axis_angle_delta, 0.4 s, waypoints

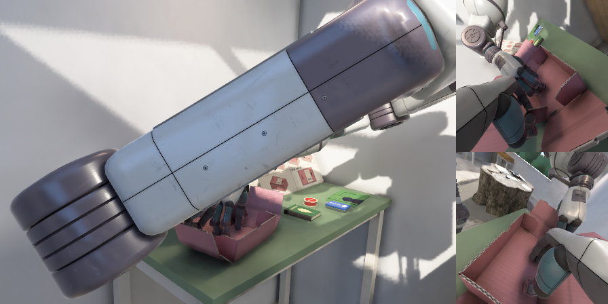R 620 -41 824, 1 -2 -100, -20 98 -2, 50, tips 21 22 153, 30 93 154, 6 94 154. L 636 89 857, 36 7 -93, -25 97 -2, 0, tips 23 -47 133, 28 -65 136, 9 -56 79. Base. Camera -67 669 1267, 69 -69 -21, -70 -71 3

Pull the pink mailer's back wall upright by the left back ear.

right position: -0.1 -0.1 -1.8; rotation: -0.87 0.45 0.18 0.3; gripper: 5.1; thumb: 0.0 0.0 0.0; index: 0.0 0.1 0.0; middle: -0.1 0.0 0.1
left position: -0.6 -0.1 -0.4; rotation: 0.61 -0.76 -0.23 0.3; thumb: 0.4 -2.0 -1.2; index: 0.5 2.2 -1.7; middle: 0.0 0.0 0.0
base: 0.0 0.0 0.0
